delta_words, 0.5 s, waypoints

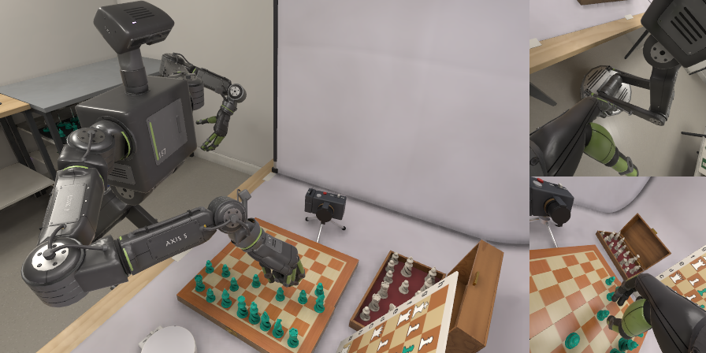R 28 612 513, 2 100 -1, 100 -2 -10, 25, tips 15 27 124, 23 67 125, 7 67 125, -10 40 66, -21 39 60. L -267 597 1235, -87 48 10, -24 -60 76, 96, tips 15 12 123, 21 -106 124, 4 -106 125, -13 -107 122, -28 -104 102. Base. Camera 1453, -1 55 84, 100 1 0

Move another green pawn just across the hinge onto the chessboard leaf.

R left 2 down 44 near 1 tipaway 0t500500499r500500500l500500500 L right 1 B500500500
